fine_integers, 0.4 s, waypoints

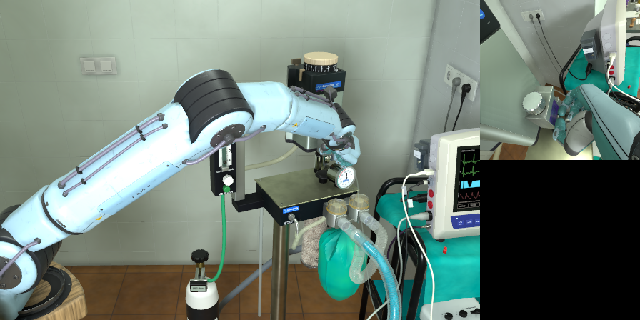R 957 -185 1241, 22 70 -67, 86 -47 -21, 0, tips 16 37 106, 19 56 107, 7 44 68, -10 41 61, -21 40 55. Camera -8 -804 1767, 64 63 -44, 70 -71 0
95682,-18467,124140,-21647,-11468,-7689,0,1616,3723,10572,1945,5608,10709,674,4404,6784,-963,4108,6082,-2149,4007,5516

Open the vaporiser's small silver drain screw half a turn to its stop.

96288,-17990,124376,-21922,-14873,-12275,52,1915,4930,9874,2070,4613,10100,672,4400,6744,-1060,4199,5926,-2164,4109,5351
